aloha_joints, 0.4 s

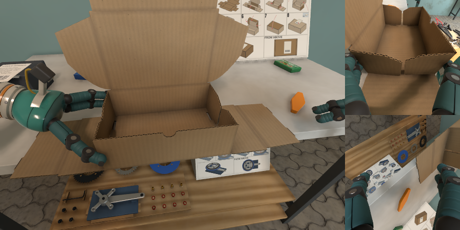R joints 3 88 -25 107 117 -33 -76, 372 -378 812, 36 51 -78, 23 76 61, 126, tips 0 -75 145, 12 74 146, -12 74 147. L joints 33 33 -22 80 102 -72 11, 455 77 821, -2 -91 -41, -100 2 0, 126, tips 0 85 139, 12 -83 140, -12 -83 141. Torso joints 479. Base. Head -8 39. Camera 192 -12 1044, 77 -11 -63, -14 -99 0
[0.578, 0.572, -0.389, 1.400, 1.783, -1.248, 0.184, 1.00, 0.000, 0.085, 0.139, 0.012, -0.083, 0.140, -0.012, -0.083, 0.141, 0.055, 1.535, -0.444, 1.865, 2.034, -0.579, -1.321, 1.00, 0.000, -0.075, 0.145, 0.012, 0.074, 0.146, -0.012, 0.074, 0.147, 0.479, 0.000, 0.000, 0.000, -0.142, 0.679]

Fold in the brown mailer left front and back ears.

[0.577, 0.565, -0.392, 1.386, 1.781, -1.249, 0.171, 1.00, 0.000, 0.072, 0.145, 0.012, -0.075, 0.144, -0.012, -0.071, 0.146, 0.090, 1.492, -0.467, 1.781, 2.014, -0.674, -1.401, 1.00, 0.000, -0.076, 0.145, 0.012, 0.074, 0.146, -0.012, 0.073, 0.147, 0.479, 0.000, 0.000, 0.000, -0.142, 0.679]
